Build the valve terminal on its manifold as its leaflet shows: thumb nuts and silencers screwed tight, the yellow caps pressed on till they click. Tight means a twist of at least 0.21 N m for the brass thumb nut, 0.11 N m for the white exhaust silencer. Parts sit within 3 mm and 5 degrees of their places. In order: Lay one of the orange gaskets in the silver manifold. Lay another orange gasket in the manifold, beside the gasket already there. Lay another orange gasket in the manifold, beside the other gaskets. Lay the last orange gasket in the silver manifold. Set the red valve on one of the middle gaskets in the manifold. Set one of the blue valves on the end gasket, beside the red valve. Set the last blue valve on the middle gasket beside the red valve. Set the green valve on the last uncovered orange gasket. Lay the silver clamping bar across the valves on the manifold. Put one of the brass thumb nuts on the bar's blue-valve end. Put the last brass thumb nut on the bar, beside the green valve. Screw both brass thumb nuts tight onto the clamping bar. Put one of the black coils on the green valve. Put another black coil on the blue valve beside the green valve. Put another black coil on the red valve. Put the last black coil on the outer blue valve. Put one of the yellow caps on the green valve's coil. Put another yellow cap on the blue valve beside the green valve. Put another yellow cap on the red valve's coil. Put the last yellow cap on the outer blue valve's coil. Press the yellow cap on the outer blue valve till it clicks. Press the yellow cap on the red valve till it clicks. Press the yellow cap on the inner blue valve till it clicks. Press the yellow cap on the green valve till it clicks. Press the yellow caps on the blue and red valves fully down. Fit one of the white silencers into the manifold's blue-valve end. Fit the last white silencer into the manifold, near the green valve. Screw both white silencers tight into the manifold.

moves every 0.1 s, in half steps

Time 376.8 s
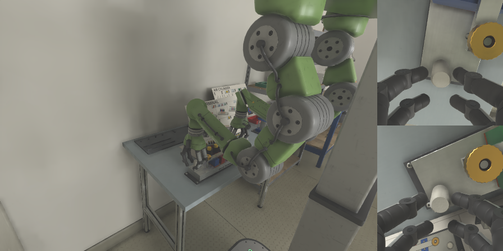C523 R574622477501600500409500459026t518479647i518521646m482518645r482482645e629576426 L513622420500600500583500444028t519522647i518478647m482480646r482520646e556575358

R489498494502414501500 L512498492500414500500m500499500
R495498496500460503500r500497501 L507498495500460500500m500499500
R500498497499490502500t500499500 L503500497500490500500
Rm500501501
hold
Rt500505500i500494499m500496500r500505500 Lt500495500i500505500m500505500r500496500
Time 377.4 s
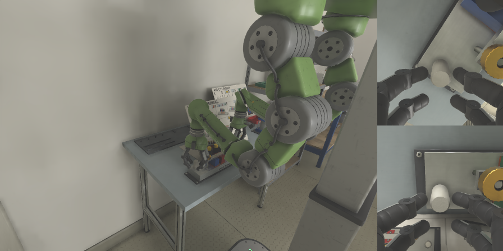C523 R573622477500600500425500434027t518478647i518522647m482521647r482479647e629575426 L514622420500600500595500469028t519522647i518478647m482479646r482521646e557576357

Ri500494500m500495500
R501500498501502498500t500505500i500494500m500495500 Lt500495500i500505500
Rt500501500i500498500m500499500r500501500 L501498498500502500500t500498500i500504500m500504500r500496500
R501500498500502500500t500511495i500483492m500484493r500516493 Lt500488495i500517493m500516493r500485494
R503500500500506500500t500521489i500469483m500471484r500529484 L500500500500504500500t500477488i500532482m500531483r500470484
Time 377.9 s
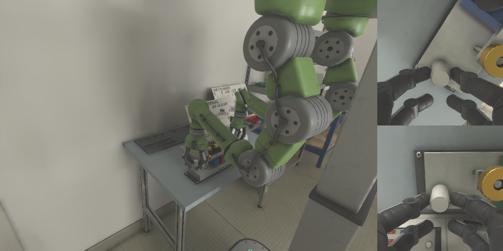C523 R573622477500600500424500435019t518483647i518518647m482516647r482483646e629575426 L514622419500600500595500469019t519518647i518482647m482485646r482516646e557576357

R506498502500532500500t500525487i500464479m500468481r500532481 L496500502500532500500t500472485i500538477m500534479r500466479
R512498505502574501500t500523488i500466481m500479487r500521487 L491498505500576500500t500476488i500534481m500521487r500478487
R516498506502602501500i500466481m500479488r500521488 L490496510502604501500i500533483m500520489r500479489
R519496502500612500500t500523489m500479489r500521489 L490496512502612501500t499477490i500531484m500519490r500481490
R520496498500612500500i500466482 L493498515500612500500t499478490m500518491
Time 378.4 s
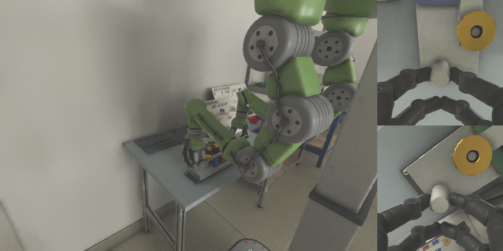C523 R576622478500600500400500500015t518485645i518516646m482505641r482495641e629577425 L512622421500600500552500414015t519516646i518484646m482496642r482506642e555574359

R518498494500614500500 L497498516500614500500t499479491i500529485m500517491r500483491
R516498493500614500500t500521490i500468483m500481489r500519489 L500496516502614501500t500481491i500527487m500515492r500485492
R515498489500614500500t500520491i500469484m500482490r500518490 L504498517502612501500t500482492i500525488m500513493r500487493
R511496486500612500500i500471485m500483491r500516491 L509498515500612500500t500484493i500524489m500511494r500488494
R508498484500612500500t501519492i500472486m500484492r500515492 L510496513500614500500i500522490m500510495r500489495
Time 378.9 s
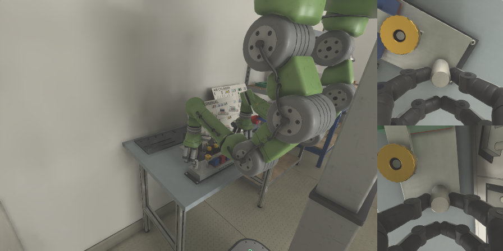C523 R580622475500600500453500588015t518484646i518516646m482505642r482495642e632580423 L512622426500600500449500414016t518516646i518484646m482495642r482506642e553571362

R506498487500588500500t501519492i500473487m500485492 L511498509500588500500t500485494m500509496r500490496
R504498493499542502500t501518492i500474488m500486493r500514493 L506498502500540500500i500521491
Rt500517492i500475488m500487493r500513493 L503498500501510498500m500509496r500491496
Rt500517493i500476489m500488494r500512494 Lt500486494i500520492m500508496
Rt500516493i500477489m500489494r500511494 Li500519492m500507496r500492496
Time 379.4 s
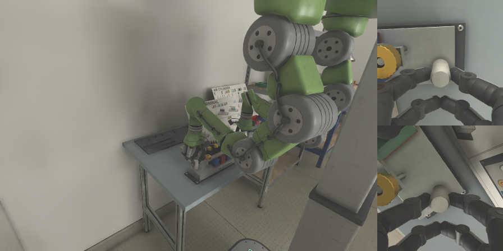C523 R580622474500600499491501600016t519484646i518516646m482506642r482495642e633580422 L513622428500600500419500441016t519516646i518484646m482495643r482506643e553570362

Rt500508497i500488495m500494497r500506497 L501498498500498500500t500493497i500510496m500504498r500496498
R502498501500496500500t501500500i500499500m500499500r500501500 L501498498500494500500t499500500i500501500m500501500r500499500
R499498504500468500500t500499500i500501500m500501500r500499500 L498498496500468500500t500501500i500499500m500499500r500501500
R498498509502426501500t500499500i500502500m500501500r500499500 L493498489500426500500t500501500i500499500m500499500r500502500
R495498512502398501500t500499500i500502500m500502500r500498500 L491498485500396500500t501502500i500498500m500498500r500502500
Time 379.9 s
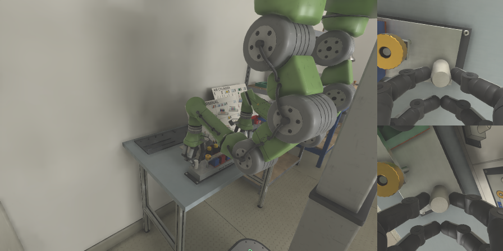C523 R580622475500600500464500593020t519482647i518518647m482507643r482493643e632580422 L512622427500600500439500421020t518518647i518482647m482493643r482508643e553571362

R491500514500386500500t500498500i500502500m500502500r500498500 L493498484500386500500t500502500i500498500m500497500r500503500
R488500511500386500500t500497500i500503500m500503500r500497500 L497500482500386500500t500504500i500496500m500496500r500503500
R486498507500386500500m500504500r500496500 L501500480500388500500t500502500i500498500m500493501r500506501
R485498503500386500500t500499500m500508502r500492502 L507500482500388500500m500491502r500508502
R484498500502388501500m500509503r500491503 L510500485500386500500m500491503r500508503
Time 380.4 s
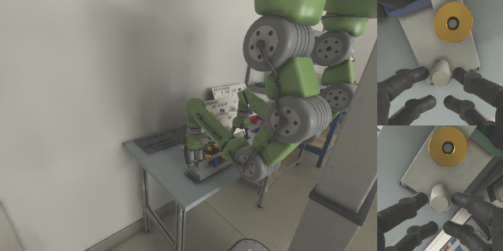C523 R576622478500600499401500512026t519479647i518521647m482512643r482488643e629578425 L512622422500600500541500409027t519522647i518479647m482487644r482514644e555575360

R485500496502388501500m500508503r500491503 L511498486498386499500m500493503r500507502
R486500491500386500500m500506502 L516498487498388499500i500499500m500495502
R488498493500412500500 L513500490500414500500
R495498496502458501500r500498501 L507500495500458500500
hold
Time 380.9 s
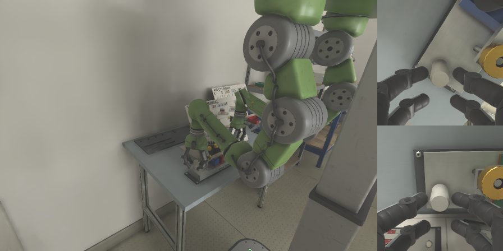C523 R573622477500600500424500435026t519479647i518521647m482521646r482480646e628576426 L515622420500600500595500468027t519522647i518478647m482479647r482521646e556577358

R501500498500500500500
hold
R501498498
Rt499505500i500495500m500495500r500505500 Lt500494500i500506500m500505500r500496501
R501498498500502500500
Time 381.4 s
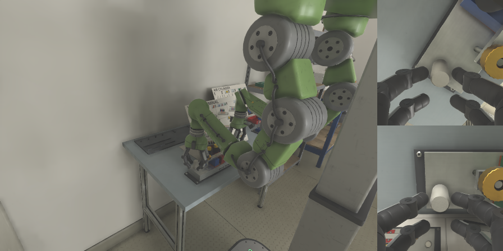C523 R573622477500600500425500434025t519480647i518521647m482520647r482479647e628576426 L515622420500600500595500469026t519521647i518479647m482480647r482520646e556577358

Rt500505500i500495500m500495500r500506500 Lt500494500m500505500r500496500
Rt500501499i500499499m500499499r500502499 L501498498502502501500t500497499i500504499m500504499r500496499
R503500500500502500500t500513495i500482493m500483493r500517493 L500498500502504501500t500489495i500516493m500515494r500485493
R503500500500506500500t500523489i500468483m500470484r500531483 L498500499500506500500t500481491i500527487m500524488r500475488
R504498501500532500500t500526487i500463479m500467481r500533480 L496498502500530500500t500481491i500527487m500522489
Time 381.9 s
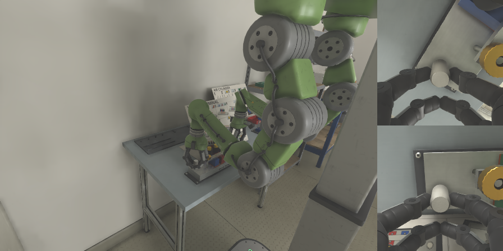C523 R573622477500600500421500439016t518485646i518516646m482505642r482495642e628576426 L514622420500600500593500464016t519516646i518484646m482495642r482506642e556577357

R512498505500574500500i500464480m500477486r500523486 L491498505500574500500t500481492i500527488m500515493r500485493
R517498504500602500500t500522490i500468484m500481490r500519490 L488498508500604500500i500525488m500513494r500487494
R517498501500612500500t500520491i500471486m500484492r500517492 L490496512502612501500t500482492i500524489m500512494r500488494
R517498498500614500500t500518492i500473488m500486493r500515493 L493498515502612501500t500483493i500523490m500511495r500489495
R518498494500612500500t500517493i500476489m500487494r500513494 L496498515500612500500t500485494i500521491m500509496r500491496
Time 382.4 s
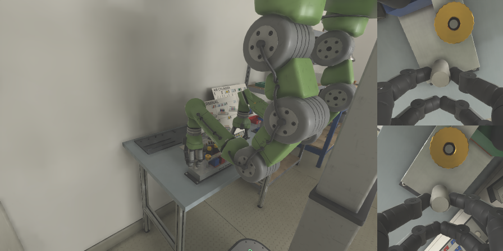C523 R577622477500600500405500532016t518485646i518516646m482506642r482495643e630578425 L512622423500600500522500402016t519516646i518484646m482495643r482506642e554575360

R516498490500612500500t500516493i500478490m500489495r500511494 L500498516500614500500i500520492m500508496r500492497
R515498489500614500500t500514494i500479491m500491496r500509495 L504498517502614501500t499486494i500519492m500507496r500493497
R511498486500614500500t500513495i500481493m500492497r500508497 L509498515502612501500t499487495i500518493m500506497r500494497
R508498484500612500500i500482493m500493497r500506497 L510498513500612500500i500517493
R506498487500586500500t500512495i500483493m500494497 L511498509500586500500m500505498r500495498
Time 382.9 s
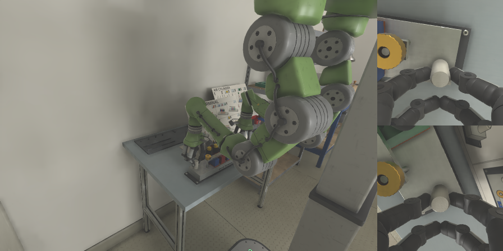C523 R580622474500600500473500596016t518484647i518516647m482506643r482494643e633581422 L513622427500600500431500427016t518516647i518484646m482494643r482506643e553573363

R502498494500542500500t500511496i500484494m500495498r500505498 L505498504500542500500t500488495
Ri500485494m500496498r500504498 Li500516494
Rt501510497i500486495m500497499r500503499 Lm500505498
Ri500487495
Rt500509496i500488495m500498499r500502499 L501498498
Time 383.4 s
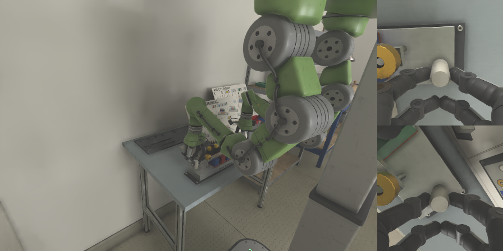C523 R580622474500600500491500600017t519483647i518516647m482507643r482494643e633581422 L513622427500600500419500441017t519516647i518483647m482494643r482506643e553572363

Rt500507497i500491497m500499499r500501499 Lt500492497i500512496m500503499r500497499
R501500498500498500500t500502499i500497499m500499500r500501500 L501498498500496500500t500497499i500504499m500501500r500499500
R502500501500488500500t500499500i500501500m500501500r500499500 L500498497500486500500t500501500i500499500m500499500r500501500
R499498507500448500500t500499500i500501500 L495498493500448500500t500501500i500499500m500499500r500501500
R497498513500408500500t500498500i500502500m500502500r500498500 L492498488500408500500t500502500i500498500m500498500r500502500e503504497
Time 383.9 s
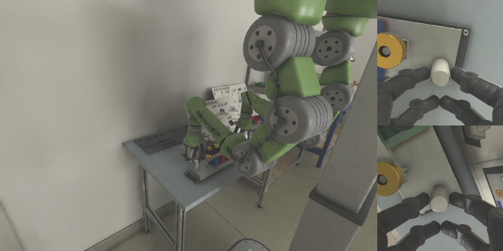C523 R580622475500600500464500593020t519481647i518518647m482508643r482492644e632581422 L512622427500600500439500421020t519518647i518482647m482492643r482508643e553573363

R493500512500390500500t500498500i500502500m500503500r500497500e496492505 L493500484500390500500t500502500i500498500m500498500r500503500e505504494
R488500511500386500500t500495500i500505500m500508501r500492501 L497500482500388500500t500504500i500496500m500493501r500507501
R486500507500386500500t500497500i500503500m500510502r500490502 L501500480500386500500m500490502r500509502
R486498504500388500500m500509502r500490502 L502498481500386500500i500498499m500490502r500509502
R486498501500386500500t500501500m500507502r500493502 L507500482500386500500m500492502r500507502
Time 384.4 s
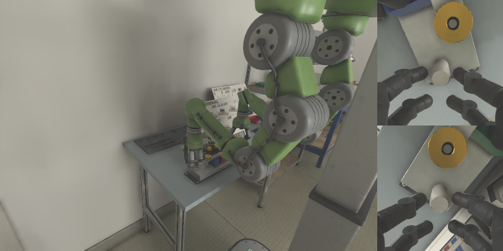C523 R576622478501600500401501512028t519477647i518521647m482518645r482482645e630578425 L512622422500600500541500409028t519522647i518478647m482483645r482517645e555575360

R484498497500386500500 L510500485500388500500r500505502
R484498494500386500500r500498501 L513498487500388500500
R486500491500394500500 L515498489500394500500
R494500495500436500500r500499500 L511500493500434500500r500501500
R498498499500478503500 L504500498500478500500
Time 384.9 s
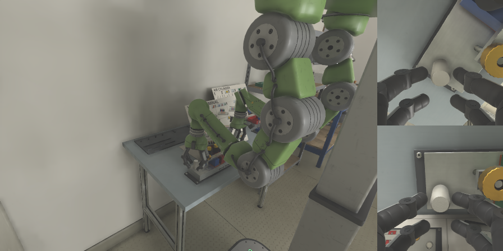C523 R573622477501600500424500435027t519478647i518521647m482521646r482479647e628576426 L514622419500600500595500469028t519522647i518478646m482479646r482521647e556578357

hold
hold
Rt500504499i500497500m500498500r500502500 Lt500496499i500502500m500502500r500497500
R501498498501502498500t500506499i500494499m500496500r500505500 L503498497t500494499i500504500m500504500r500495500
Ri500495499 L503498497500502500500t500494500
R501500498500502500500t500504500i500495500m500496500r500505500 Lt500496500i500504500m500504500r500495500
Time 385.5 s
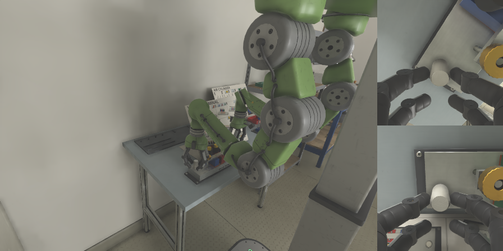C523 R573622477500600500424501435020t519482646i518519647m482518646r482481646e628576426 L515622419500600500595500469022t519518646i518480646m482482646r482518647e556578357

R501500498499504502500t500505499i500492498m500493498r500507498 L500500500500504500500t500501500i500504500m500504500
R503498500500514500500t500518492i500474488m500476489r500524488 L497500500500514500500t500499500i500501500m500500501r500499500
R509500502500552500500t500528484i500460475m500464477r500536477 L493498502500552500500t500487495i500516494m500515494r500484493
R515500504500592500500t500526486i500464478m500472483r500528483 L489498507500592500500t500476489i500529485m500528484r500471484
R519498502500610500500t500524488i500466482m500480489r500520489 L490500510500610500500t500473486i500535480m500533480r500468480
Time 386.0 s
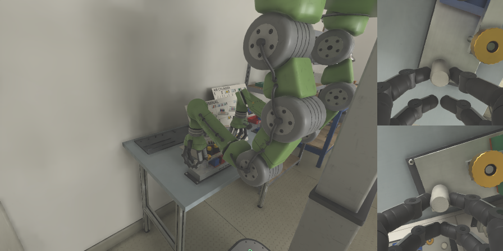C523 R575622477500600500405500469015t518485646i518516646m482505641r482495641e629577426 L513622420500600500576500435016t519516646i518483646m482494643r482505642e556577359

R518498500500614500500t500522490i500468484m500482491r500518491 L491498514502614501500t500477488i500530484m500520488r500481488
R517498496500614500500t500520491i500469485m500483492r500517492 L493498515502614501500t500480491i500526487m500516492r500484492
R516498493500612500500i500471486m500484492r500516492 L497498516500612500500t499482491i500525488m500514492r500486493
R516498490500612500500t500518492i500473487m500486493r500514493 L502498517500612500500t499482492i500524489m500514493r500487494
R513498487500614500500t500517493i500475489m500488494r500512494e505506494 L506498515500614500500t499483493i500523490m500513494r500488494e496482505
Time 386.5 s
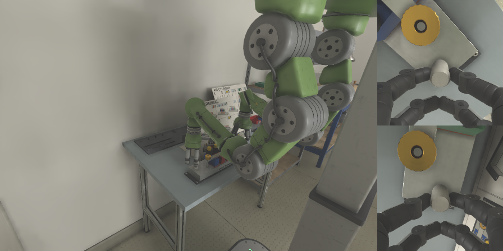C523 R579622476500600500428500569015t518485646i518516646m482506642r482495642e631580424 L512622425500600500479500402016t518515646i518484646m482494642r482505642e553574362

R510498485500614500500t500516493i500477490m500490495r500510495e510508490 L509498515502614501500i500522490m500512494
R507498485500604500500t500515494i500479491m500491496r500509496e509506492 L511498512502604501500t500484493r500488494
R503498490500564500500t501514494i500480492m500492496r500508496e507504495 L508498506500564500500t500484493i500521491m500511495r500489495
R503498497500522500500i500481493m500493497r500507497e503502497 Lt500485493i500520491m500510495r500491495
R503498500500504500500t500513495i500482493m500494497r500506497 Lt500488495i500516493m500506497r500494497
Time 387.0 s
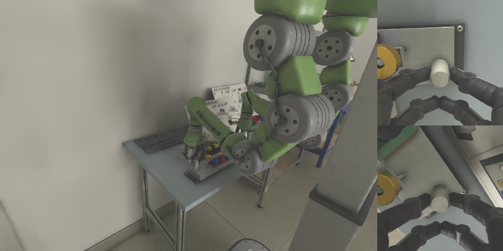C523 R580622474500600500491500600016t519484646i518516647m482506643r482495643e633581422 L513622427500600500419500441016t519516646i518483646m482494643r482505642e553572363

Ri500483493 L501498498501500498500t500490496i500513495m500504498r500496498
Rt500512495m500495498r500505498 Lt500491497i500511496m500502500r500498500
Ri500484493r500504498 Lt500494498i500507498m500498501r500502501
Rt500509497i500488496m500497499r500503499 Lt500495498i500506498m500499500
R501498498500496500500t500503499i500496499m500499500r500501500 L501498498500496500500t500498499i500502499m500500499r500500499
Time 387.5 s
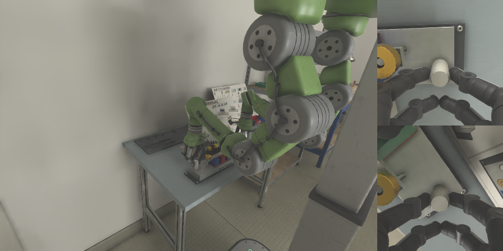C523 R580622474500600500491500600017t518484647i518516647m482507643r482494643e633581422 L513622427500600500419500441018t519516647i518482646m482492643r482507643e553572363

R502498501500486500500t500499500i500501500m500501500r500500499 L501498498500486500500t500500499i500500499r500499499
R499500507500448500500t500499500i500501500r500499500 L497498495500448500500t500501500i500499500m500499500r500500499
R495500512500408500500t500498500i500502500m500502500r500498500 L492498488500408500500t500501500i500498500r500501500
R494500513500390500500t500498500i500502500m500502500r500497500 L493500484500390500500t500502500i500497500m500498500r500502500
R490498512499388502500t500496500i500504500m500507501r500493501 L497500482500386500500t500503499i500496500m500496500r500504500
